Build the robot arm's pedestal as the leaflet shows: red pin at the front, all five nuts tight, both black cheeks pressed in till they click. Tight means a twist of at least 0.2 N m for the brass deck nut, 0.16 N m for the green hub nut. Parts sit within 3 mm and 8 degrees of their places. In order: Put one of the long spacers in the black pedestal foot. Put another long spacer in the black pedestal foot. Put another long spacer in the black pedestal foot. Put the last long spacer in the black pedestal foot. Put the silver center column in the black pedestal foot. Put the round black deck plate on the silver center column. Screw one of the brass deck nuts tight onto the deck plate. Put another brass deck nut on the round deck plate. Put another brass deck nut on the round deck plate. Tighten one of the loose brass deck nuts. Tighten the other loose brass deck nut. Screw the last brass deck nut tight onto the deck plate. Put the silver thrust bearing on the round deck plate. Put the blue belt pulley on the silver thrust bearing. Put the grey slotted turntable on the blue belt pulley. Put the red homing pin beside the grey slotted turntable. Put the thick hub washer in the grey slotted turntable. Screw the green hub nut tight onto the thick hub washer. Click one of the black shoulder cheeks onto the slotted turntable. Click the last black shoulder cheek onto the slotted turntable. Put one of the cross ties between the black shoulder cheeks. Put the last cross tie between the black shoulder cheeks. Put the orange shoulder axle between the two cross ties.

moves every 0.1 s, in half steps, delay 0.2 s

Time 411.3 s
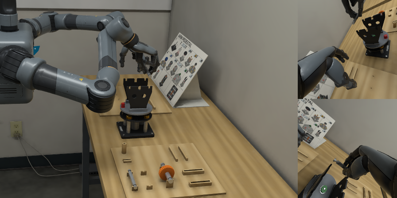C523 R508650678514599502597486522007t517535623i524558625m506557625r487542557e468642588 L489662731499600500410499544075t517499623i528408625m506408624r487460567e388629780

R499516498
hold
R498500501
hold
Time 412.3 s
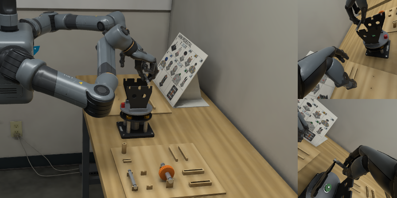C523 R508655678514599502597486522007t517535623i524558625m506557625r487542557e467645587 L489662731499600500410499544075t517499623i528408625m506408624r487460567e388629780

R502510499
R500512500
R500512500
R500512500
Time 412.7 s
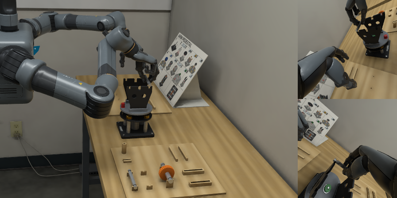C523 R508657678514599502596486524007t517535623i524558625m506557625r487542557e467646587 L489662731499600500410499544075t517499623i528408625m506408624r487460567e388629780

R500512500
R499508498
R500506500
hold
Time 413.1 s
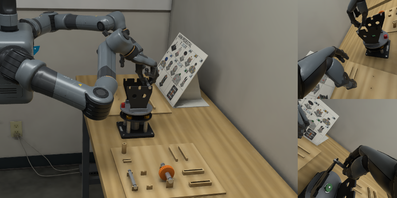C523 R508660678514599502596486524007t517535623i524558624m506557625r487542557e466647586 L489662731499600500410499544075t517499623i528408625m506408624r487460567e388629780

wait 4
R500502500
hold
hold
Rt500511497i500495498m500495498r500501500
R500500500t500502500i500499500m500499500r500501500
Rt500499500i500501500m500501500r500499500
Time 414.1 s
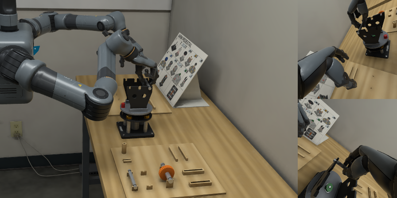C523 R508660678514599502596486524007t517535623i524558625m506557625r487542557e466647586 L489662731499600500410499544075t517499623i528408625m506408624r487460567e388629780

R500498500t500499500i500502500m500502500r500499500
R500486500t500498500i500502500m500502500
R499468498t500498500i500503500m500503500e507480502
R500446497t500493500i501507500m500508500r500499503
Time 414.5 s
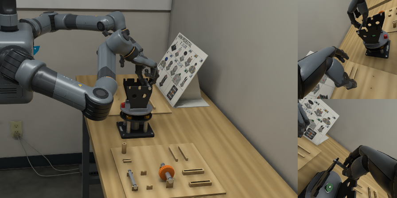C523 R508659678514599502596486524011t517532624i525560625m506559625r487542557e466647586 L489662731499600500410499544075t517499623i528408625m506408624r487460567e388629780

R504432492t500491500i501510500m500511499r500499505
R508448481498500501500r500500507
R512476470498500504500r500499506
R519506456499500506500r500500505
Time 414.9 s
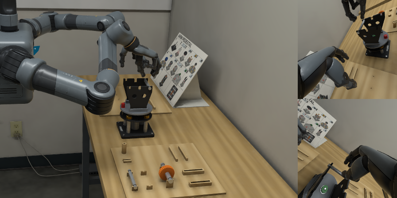C523 R509647676513599502596486524028t517524624i526569625m506569625r487541561e468641587 L489662731499600500410499544075t517499623i528408625m506408624r487460567e388629780

R524524444499500506500
R527536435498500507500
R526542427498500507500r500500501e474512436
R525544423498500507500
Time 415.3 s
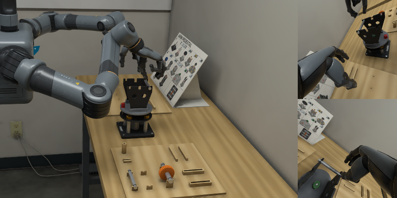C523 R513650667510600501597490524032t516523624i526571625m506571624r487540566e466642581 L489662731499600500410499544075t517499623i528408625m506408624r487460567e388629780

R524544421498500507500
R519544422499500508500
R514544419498500510500
R508544418496500508500
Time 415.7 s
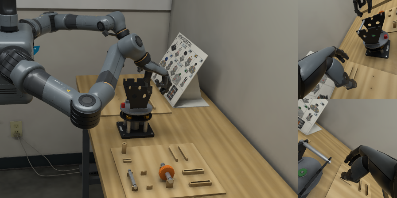C523 R518661648503600500597497524032t516523624i526571625m506571624r487540567e457646564 L489662731499600500410499544075t517499623i528408625m506408624r487460567e388629780

R504544417498500507500
R500544415498500507500e449492441
R495544414496500508500e448484442
R488544412498500510500
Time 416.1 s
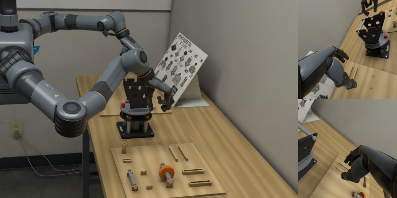C523 R518671630497600498597503524032t516523624i526571625m506571624r487540567e447646551 L489662731499600500410499544075t517499623i528408625m506408624r487460567e388629780

R482546411498500510500
R478544410498500507500
R474544408498500507500
R471544407496502508500
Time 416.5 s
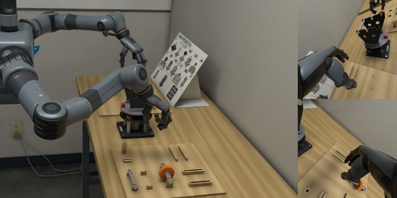C523 R514681611491600497596510525032t516523624i526571625m506571624r487540567e433641540 L489662731499600500410499544075t517499623i528408625m506408624r487460567e388629780

R467544406496502508500
R464544408498500510500
R462542412499500508500e443432477 Le498500501
R465536422498500507500
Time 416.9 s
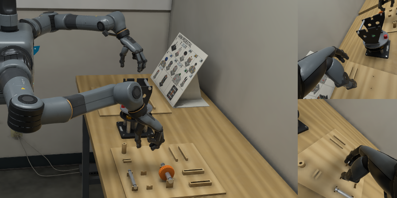C523 R506690591485599495596516524032t516523624i526571625m506571624r487540567e419631532 L489662731499600500410499544075t517499623i528408625m506408624r487460567e388629780

R470530434497500505500
R478528451498502504500
R484526464498502504500
R491522479
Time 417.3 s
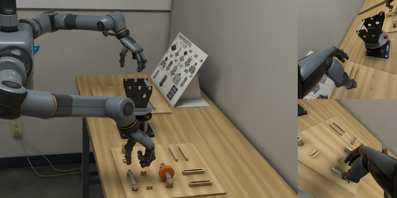C523 R500697577481598494595520524032t516523624i526571625m506571624r487540567e410624529 L489662731499600500410499544075t517499623i528408625m506408624r487460567e388629780

R495518491
R499512498
hold
hold
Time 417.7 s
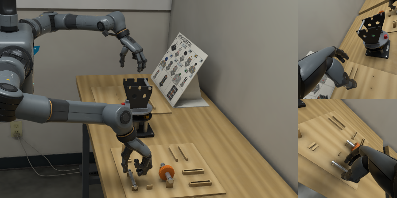C523 R498701574480598494595521524032t516523624i526571625m506571624r487540567e408625529 L489662731499600500410499544075t517499623i528408625m506408624r487460567e388629780

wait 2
R500512500t500506500i500495500m500495500
R502526499
R503532497t500506500i499495500m500495500
R502530499t500505500i499494500m500495500
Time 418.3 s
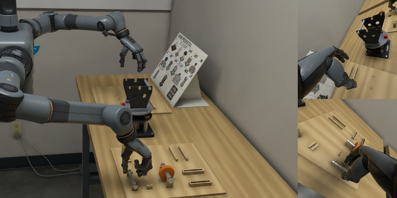C523 R498703574480598493595521524027t516525624i525568625m506569625r487540567e409626529 L489662731499600500410499544075t517499623i528408625m506408624r487460567e388629780

R500518500t500505500m500495500
Rt500505500i499494500m500495500
Rt500505500i499494500m500495500
Rt500505500i499494500m500495500
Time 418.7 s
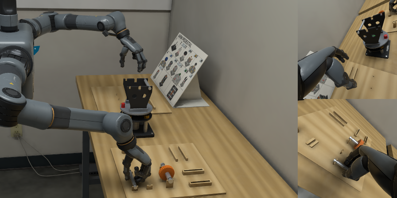C523 R499708574480598494595521524014t517531624i525562625m506563625r487540567e410628529 L489662731499600500410499544075t517499623i528408625m506408624r487460567e388629780

Rt500501500i500499500m500495500
Rt501505498i500496498m500499499
Rt501512496i499493498m500496498r500500498
Rt502519493i499490496m500494496r500500497
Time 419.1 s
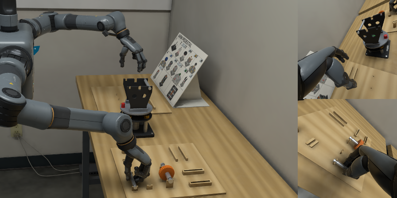C523 R499708574480598494595521524009t516533625i525559625m506558625r487540567e410628529 L489662731499600500410499544075t517499623i528408625m506408624r487460567e388629780

Rt502520493i499489496m500492496
Rr500500497
Rr500500497
hold
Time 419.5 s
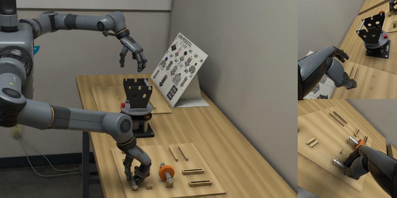C523 R499708574480598494595521524007t516535623i524558625m506558624r487540564e410628529 L489662731499600500410499544075t517499623i528408625m506408624r487460567e388629780

R500498500r500500497
R500486500
R501470502
R503458510t503519493r500501497
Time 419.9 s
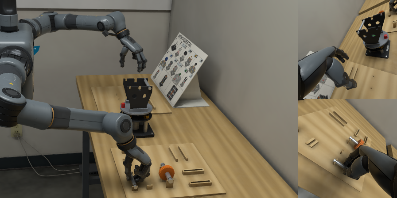C523 R499707574480598494595521524007t516535623i524558625m506558624r487540561e410628529 L489662731499600500410499544075t517499623i528408625m506408624r487460567e388629780

R508454522e511476504
R513456538e523482507
R519462555
R523460569r500501499
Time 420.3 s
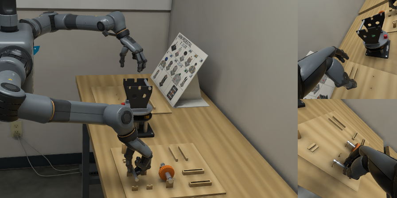C523 R500699577480598494595521524007t516535623i524558625m506558624r487541557e412623530 L489662731499600500410499544075t517499623i528408625m506408624r487460567e388629780

R527456581
R526450589502502499500
R526448592
R523446595
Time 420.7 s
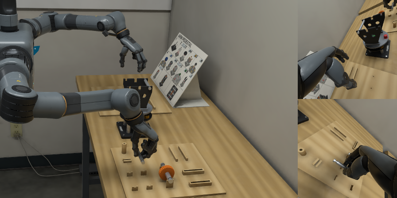C523 R505690592480598494595521523007t516535623i524558625m506558624r486542556e423631533 L489662731499600500410499544075t517499623i528408625m506408624r487460567e388629780

R517444594
R512444591500500497500
R507446587
R498448587
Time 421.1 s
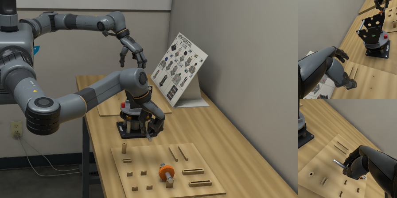C523 R510678612481598494595520522007t516535623i524558625m506558624r486542556e439640543 L489662731499600500410499544075t517499623i528408625m506408624r487460567e388629780

R494446585500502500500
R487446583
R482446582
R475446580502500499500
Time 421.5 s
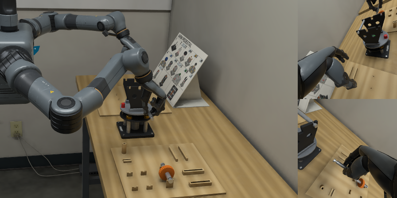C523 R510667631481598494596519521007t516535623i524558625m506558624r486542556e452641555 L489662731499600500410499544075t517499623i528408625m506408624r487460567e388629780

R471446578
R464448576e539468554
R458446575499502498500e536436548
R455446575e532430549
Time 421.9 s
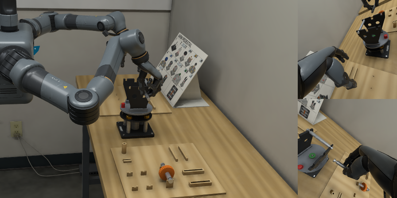C523 R505655648482598495596519521007t516535623i524558625m506558624r486542556e462637568 L489662731499600500410499544075t517499623i528408625m506408624r487460567e388629780

R453448572e525426547
R453454566e517426540
R457464555502500499500e512440540
R466490543
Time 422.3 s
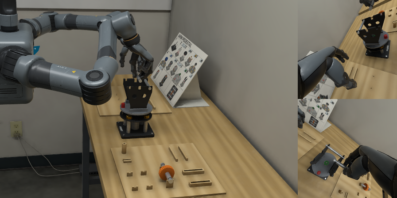C523 R496644664483598494596518519007t516535623i524558625m506558624r486542556e467621578 L489662731499600500410499544075t517499623i528408625m506408624r487460567e388629780

R475518533
R484548521501502502500
R490562510
R495554504
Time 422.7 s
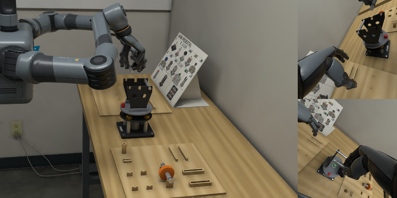C523 R489644673484599495597517519007t516535623i524558625m506558624r486542556e469620583 L489662731499600500410499544075t517499623i528408625m506408624r487460567e388629780

R498536501
R500516500502500499500
hold
hold
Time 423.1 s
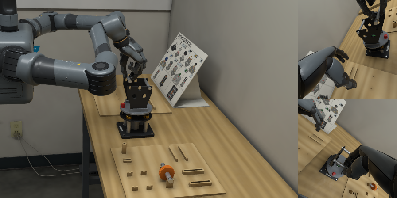C523 R489654674483598495597517519007t516535623i524558625m506558624r486542556e469624583 L489662731499600500410499544075t517499623i528408625m506408624r487460567e388629780

hold
Rt504519494
hold
hold
R502502499
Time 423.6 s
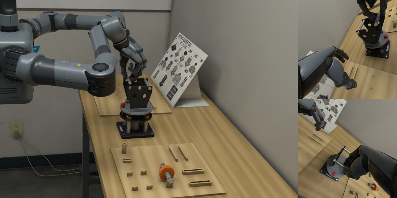C523 R489654674484599496597517519007t517535624i524558625m506558624r486542556e469624582 L489662731499600500410499544075t517499623i528408625m506408624r487460567e388629780

R503508497
R503510497
R502510499
R500512500
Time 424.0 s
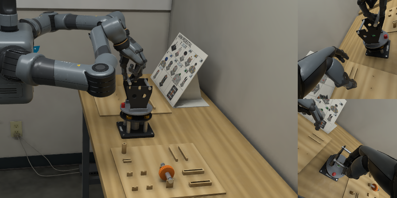C523 R489656674484599496597517519007t517535624i524558625m506558624r486542556e469625582 L489662731499600500410499544075t517499623i528408625m506408624r487460567e388629780

R500512500
R500510500
R500510500
R500512500
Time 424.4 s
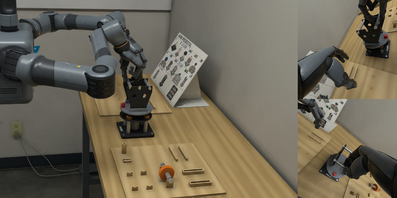C523 R489658674484599496597517519007t517535624i524558625m506558624r486542556e469626582 L489662731499600500410499544075t517499623i528408625m506408624r487460567e388629780

R499510498
R500508500
R500504500
hold
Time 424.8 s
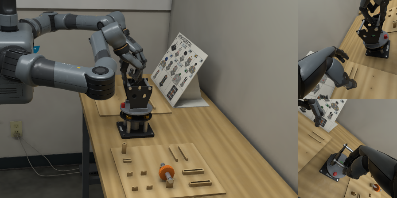C523 R489660674484599496597517519007t517535624i524558625m506558624r486542556e469627581 L489662731499600500410499544075t517499623i528408625m506408624r487460567e388629780

hold
Rt503517494i499490497m500493497
R500498500t501508498i500496499m500497499
Rt500499500i500501500m500501500
R500494500
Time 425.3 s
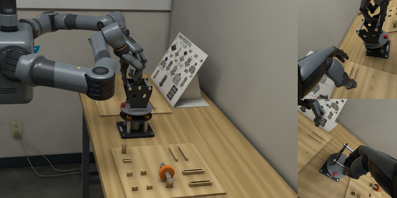C523 R489660674484599496597517519007t517535624i524558625m506559624r486542556e469627581 L489662731499600500410499544075t517499623i528408625m506408624r487460567e388629780

R500482500t500498500i500502500m500502500
R500464500t500498500i500502500m500502500
R501440494500498500500t500497500i500504500m500504500
R504428489500494500500t500492500i501509500m500509500r500499504e499466493
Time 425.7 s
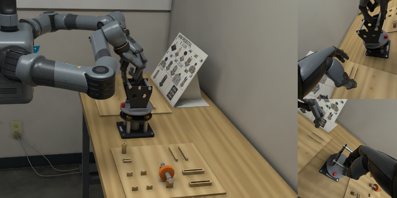C523 R489656674484599496597517519012t516532624i525560625m506561624r486542556e469626582 L489662731499600500410499544075t517499623i528408625m506408624r487460567e388629780

R511450478502488499500r500498506e493474475
R516482466502484499500m500505500r500497507
R522510451502478499500r500499506
R529524440504470499500r500500504
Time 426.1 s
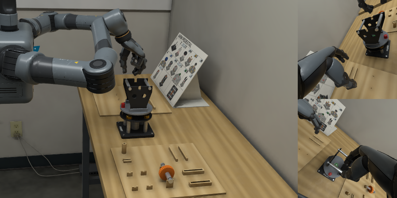C523 R491646670485599495595516527027t516525624i525569625m506569624r487540562e467621577 L489662731499600500410499544075t517499623i528408625m506408624r487460567e388629780

R533534432504466499500r500501503
R533536427504464499500
R533536427505464496500r500500501
R533536427505464496500
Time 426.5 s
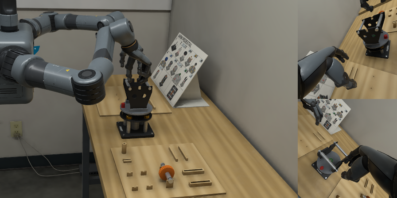C523 R498653655487599494586515549028t516524624i526569625m506569624r487540566e459625561 L489662731499600500410499544075t517499623i528408625m506408624r487460567e388629780

R533536427504464499500
R532536425504464499500
R533536427505464496500e455490457
R533536427505464496500
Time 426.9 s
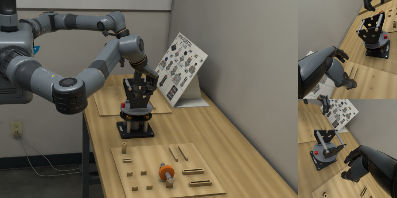C523 R504661639490599494569511571028t516524624i526569625m506569624r487540567e447626548 L489662731499600500410499544075t517499623i528408625m506408624r487460567e388629780

R532536425503464497500
R532536425503464497500
R532536425503464497500
R531538424503462497500
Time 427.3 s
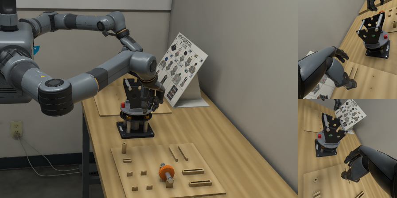C523 R511668623493600495548508588028t516524624i526569625m506569624r487540567e440625542 L489662731499600500410499544075t517499623i528408625m506408624r487460567e388629780

R529536425503462497500
R529536428503464497500
R530538426503464497500
R530536426503462497500
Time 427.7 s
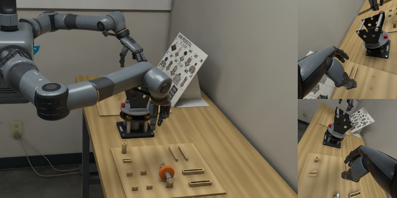C523 R517676607496600496522505597028t516524624i526569625m506569624r487540567e439629542 L489662731499600500410499544075t517499623i528408625m506408624r487460567e388629780

R529536425503462497500
R528536426503464497500
R525532436503468497500e530516527
R521528447502472499500e528510529
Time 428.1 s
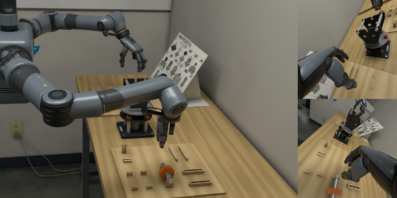C523 R523684590498600499495501600028t516524624i526569625m506569624r487540567e444635546 L489662731499600500410499544075t517499623i528408625m506408624r487460567e388629780

R516524459500480497500
R510522471499486498500
R506520482500492500500
R502518493500496500500
